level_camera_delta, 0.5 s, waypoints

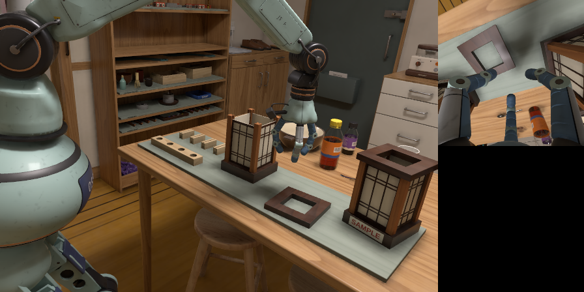R 221 366 869, -1 100 -1, 8 1 100, 56, tips 0 -36 147, 31 18 147, -31 18 146. Base. Camera 510, 2 38 92, 100 -6 0

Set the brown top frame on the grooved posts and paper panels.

R509613494500480498501t500500500i500500500m500500500 B500500500
